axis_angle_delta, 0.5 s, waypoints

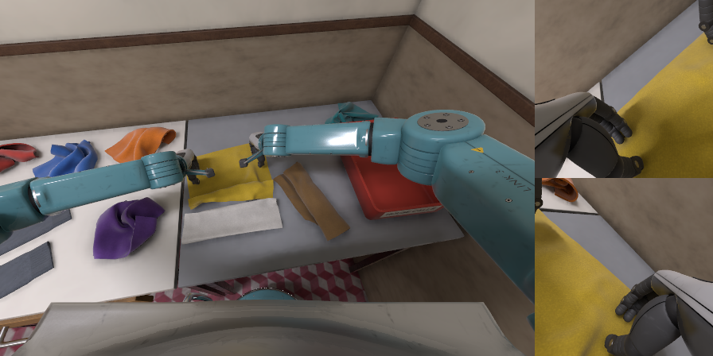R 564 31 15, 2 5 -100, 95 31 3, 29, tips 15 25 124, 21 69 125, 4 70 125. L 500 223 15, 5 -3 -100, -96 -28 -3, 29, tips 15 -25 124, 21 -69 125, 4 -70 125. Base. Head 0 57. Camera 143 0 553, 54 0 -84, 0 -100 0

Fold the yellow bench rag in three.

right position: 0.0 0.0 -0.2; rotation: 0.07 -0.98 -0.20 0.1; gripper: 1.7; thumb: 0.1 0.7 -0.1; index: 0.0 -0.5 0.0; middle: 0.0 -0.4 -0.1
left position: 0.0 0.0 -0.1; rotation: 0.72 -0.68 -0.14 0.1; gripper: 1.8; thumb: 0.0 -0.6 0.0; index: 0.0 0.4 -0.1; middle: 0.0 0.3 -0.1
base: 0.0 0.0 0.0
